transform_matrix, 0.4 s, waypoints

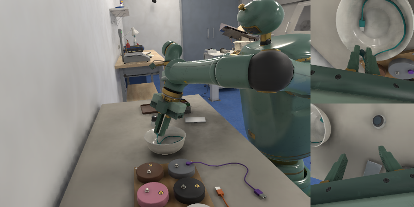R 506 -89 132, 16 32 -93, 25 -93 -28, 70. L 582 162 88, 36 -2 -93, -68 68 -27, 13. Camera 641 867 419, -7 -95 -31, -99 10 -8
right matrix: 0.955 0.246 0.165 0.506 0.183 -0.928 0.324 -0.089 0.232 -0.280 -0.932 0.132; gripper: 0.070
left matrix: -0.645 -0.676 0.356 0.582 -0.729 0.684 -0.021 0.162 -0.229 -0.273 -0.934 0.088; gripper: 0.013

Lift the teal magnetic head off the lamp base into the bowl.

right matrix: 0.953 0.249 0.172 0.506 0.182 -0.926 0.331 -0.089 0.242 -0.284 -0.928 0.132
left matrix: -0.918 -0.184 0.352 0.581 -0.204 0.979 -0.020 0.142 -0.341 -0.090 -0.936 0.056; gripper: 0.000
